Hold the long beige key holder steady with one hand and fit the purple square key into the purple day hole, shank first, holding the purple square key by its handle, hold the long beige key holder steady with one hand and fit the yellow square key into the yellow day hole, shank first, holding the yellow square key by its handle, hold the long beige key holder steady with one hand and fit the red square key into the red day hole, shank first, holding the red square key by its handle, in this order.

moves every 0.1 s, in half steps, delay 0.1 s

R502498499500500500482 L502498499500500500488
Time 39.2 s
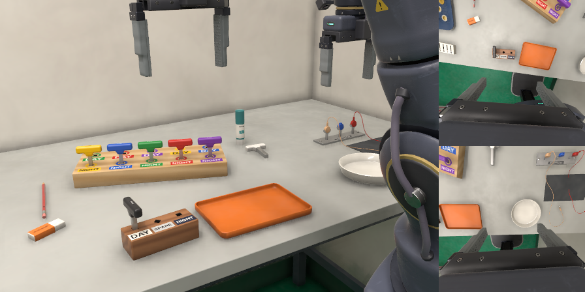C520 R563545463500600500585500552110e626461424 L486526401500600500585500552110e517456331

R501500502501498502500 L502500506501498502500
R501504507504494502463 L503504519504492502475
R500508518510490505500 L504512539507486505500
R498514528514484509460 L504518560509478508465
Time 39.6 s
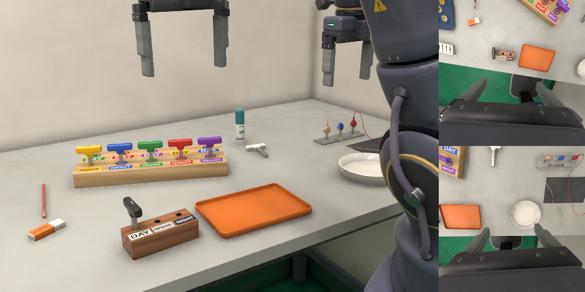C520 R563546465499600503583500555083e626461424 L486527405499600502583500556093e517456333

R496518538517478514472 L506522580513470512500
R494520542519474515468 L507524587516468512482
R493520541519474515500 L505526588515466514500
R493520541517474517477 L504528587515466514487
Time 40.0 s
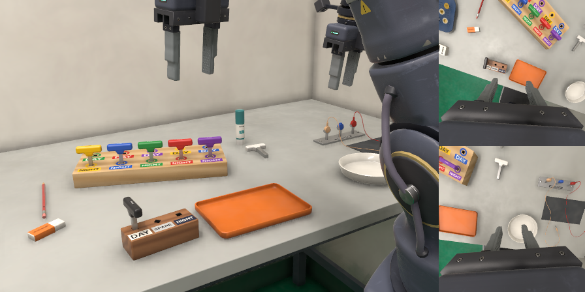C520 R562550474487598514573500569036e629461426 L487532423489599510568500573061e515458343

R490522540517474520500 L505530588514466517500
R490524540517474520477 L504532587513466518488
R488526537516474521500 L504534584511466519500
R485526534516472521500 L503536582510466518500
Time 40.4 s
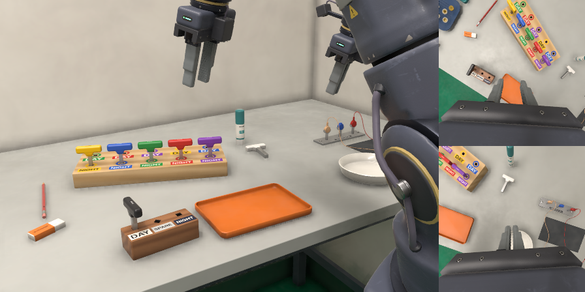C520 R559555482471593521559500581000e633463430 L487539441474596514548501588036e518461359

R484526533514472522500 L503538582510466518500
R482526531513474521500 L503540580509466519500
R481528530511474522500 L503544577507466520500
R477528525510474523500 L502546572506466522500
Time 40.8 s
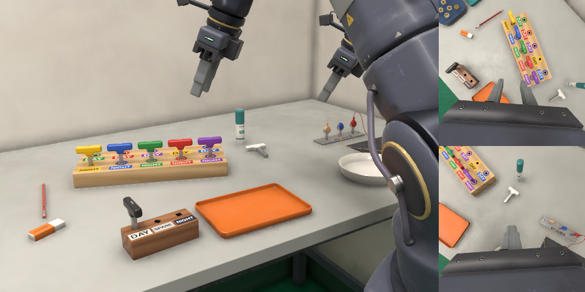C520 R555561489453586522542500591000e637470438 L488548458459591510526500597036e524469378

R477528523510474523500 L501550568504466520500
R475528520508474525500 L501554565504466520500
R472528517508474525500 L502558560501468520500
R474526512506476522500 L499556551500470518500
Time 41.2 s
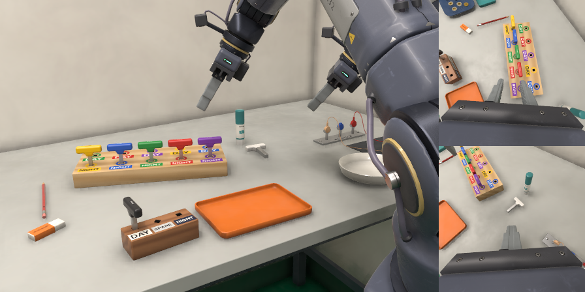C520 R550567493436575516524500597000e645483450 L488559472445584500502501600036e533485397

R477518507505480517500 L502550538500476516500
R484512503502486514500 L501536523502482511500
R490504498 L499520508501490507500
hold
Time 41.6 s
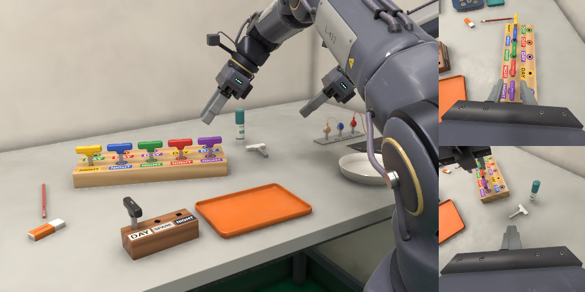C520 R547571495428568510514500599000e651494456 L488567478439579492488500599036e537501407

R497498497
hold
hold
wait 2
R499496496 L499496496
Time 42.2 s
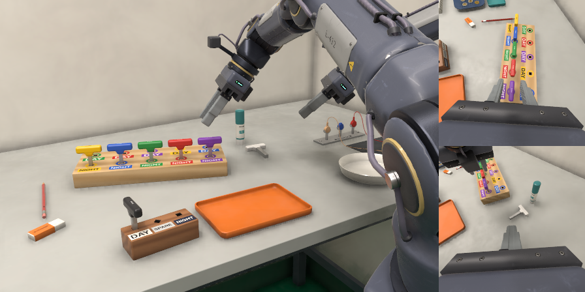C520 R546571495428568510514500599000e650495456 L488567478439579492488500599036e537501407

hold
hold
hold
L497508497
L496520498
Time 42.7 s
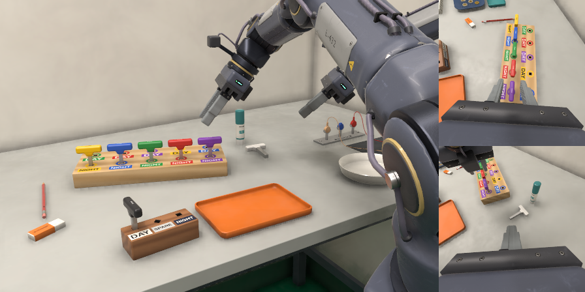C520 R546570495428568510514500599000e650494456 L488567478439579492488500599036e537501407

L494538500
L496552501
L497560497
L500556497
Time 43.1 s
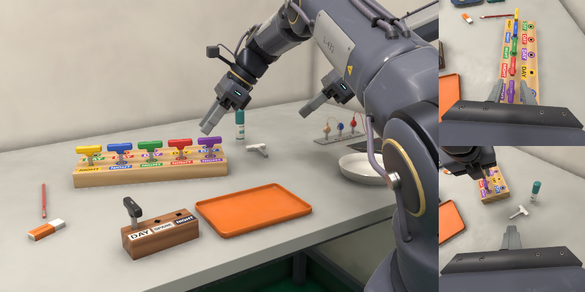C520 R546570495428568510514500599000e650494456 L487576478439579492488500599036e536506409

L500540497
L500528497
hold
L499504496
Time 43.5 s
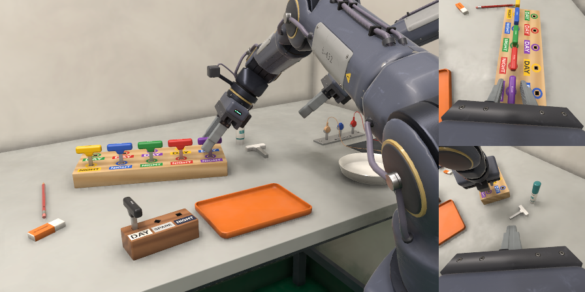C520 R546570495428568510514500599000e650494456 L487584478439579492488500599036e536510410

hold
L500500497500500500464
hold
L500498497
hold
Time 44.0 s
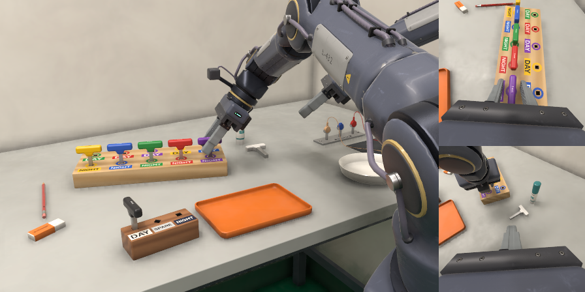C520 R546570495428568510514500599000e650494456 L487584478439579492488500599025e536510410

hold
hold
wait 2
L500490497
L500480497
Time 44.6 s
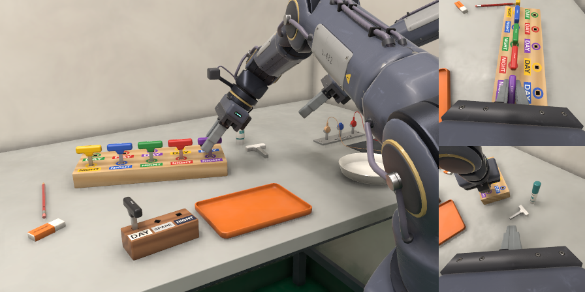C520 R546570495428568510514500599000e650494456 L487584478439579492488500599013e536510410

L500466497
L499456496
L500446497
L499440498500502500500
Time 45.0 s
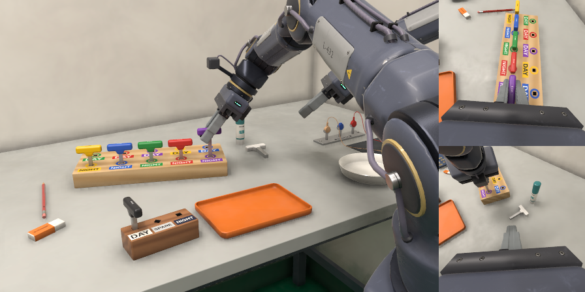C520 R546570495428568510514500599000e650494456 L487576478439579492488500599013e536505409

L494442505500512500500
L488450511500522500500
L482462516500532500500
L476474518500538500500
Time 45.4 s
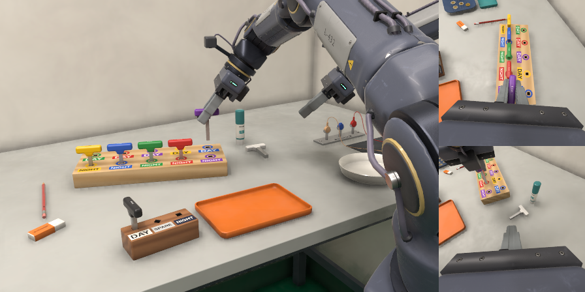C520 R546570495428568510514500599000e650494456 L485566481438579500501501600013e535498406

L470482518502542499500
L469488516502540499500
L468488518500540500500e461480476
R497498497 L468490518501540502500
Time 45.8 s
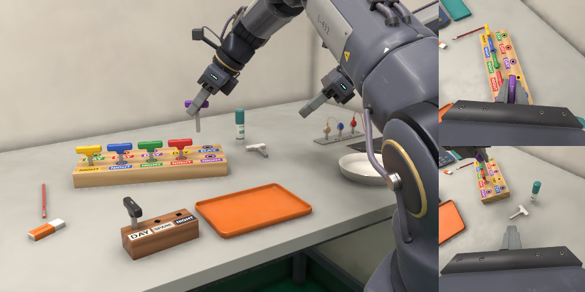C520 R546570495428568510514500599000e650494456 L479563485441579518530501595013e529492401

R489500496 L468494515500542500500
R475502495 L468494512502542499500
R454504495 L465496512502542499500
R435506493 L465496512500540500500
